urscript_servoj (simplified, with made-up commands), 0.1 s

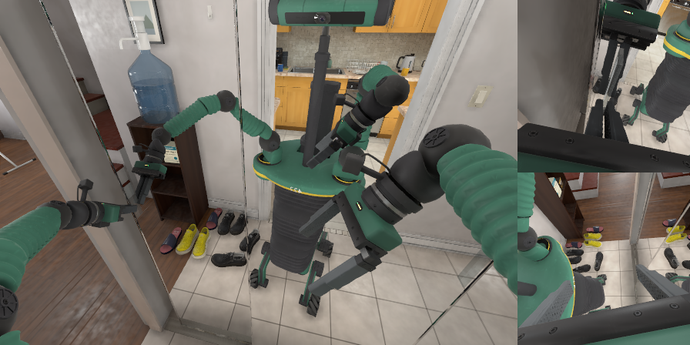R joints 6 -4 -3 91 35 98 86, 373 -98 1194, -1 59 -81, 100 -1 -2, 110. L joints 45 42 18 73 42 36 105, 696 452 1002, 77 -15 -62, -19 -98 0, 6. Torso joints 542. Base. Camera 118 -6 1548, 83 1 -56, 1 -100 0
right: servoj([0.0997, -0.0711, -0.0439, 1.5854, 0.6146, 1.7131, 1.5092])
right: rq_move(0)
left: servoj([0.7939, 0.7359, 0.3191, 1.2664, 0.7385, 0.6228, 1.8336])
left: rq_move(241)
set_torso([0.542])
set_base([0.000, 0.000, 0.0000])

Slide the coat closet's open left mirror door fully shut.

right: servoj([0.0955, -0.0672, -0.0387, 1.5812, 0.6129, 1.7093, 1.5174])
left: servoj([0.8041, 0.8249, 0.2847, 1.1154, 0.7386, 0.6407, 1.8622])
left: rq_move(255)
set_base([0.000, 0.000, 0.0001])
